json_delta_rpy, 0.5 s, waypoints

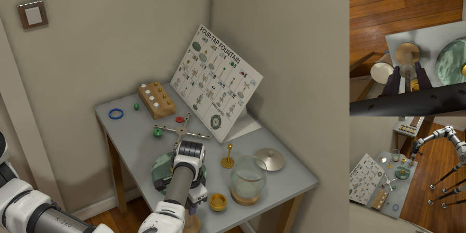R 691 -90 108, 0 0 -100, 1 100 0, 31. Base. Camera 317 -633 1063, 38 63 -67, 85 -52 0

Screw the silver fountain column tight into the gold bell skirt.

{"arm": {"position": {"x": 13.5, "y": 24.3, "z": 43.8}, "rotation": {"roll": 0.0, "pitch": 0.0, "yaw": 2.2}, "grip": 0.21}}
